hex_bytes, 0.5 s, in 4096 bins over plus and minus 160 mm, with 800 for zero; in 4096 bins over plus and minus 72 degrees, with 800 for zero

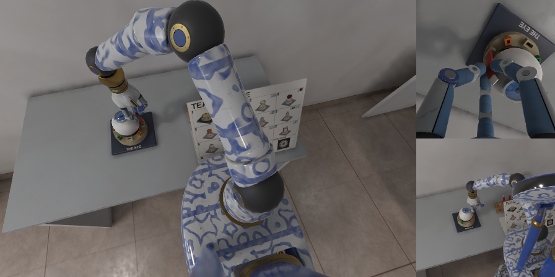R -272 622 416, 5 100 2, -97 6 -25, 12, tips 0 -8 146, 15 8 148, -14 8 148. Base. Head -15 64. Camera 762, 0 90 44, 100 0 0

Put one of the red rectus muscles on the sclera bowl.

80381F84A7E17D27FAEF4800800800800800800800800800800800800800800
